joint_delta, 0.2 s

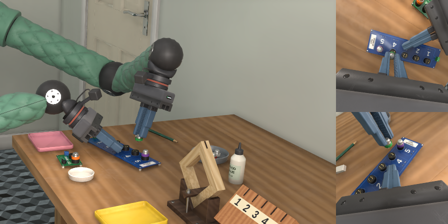R joints 58 2 -64 86 -145 57 22, 843 351 21, 52 63 -58, 77 -63 0, 0. L joints 57 45 -37 84 -100 102 -56, 880 396 68, 4 -34 -94, -99 -12 0, 12. Torso joints 512. Camera 1937 -394 523, -74 61 -29, 62 78 7

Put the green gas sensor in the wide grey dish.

R500498496491505506497501 L531516473458515487488489 T498
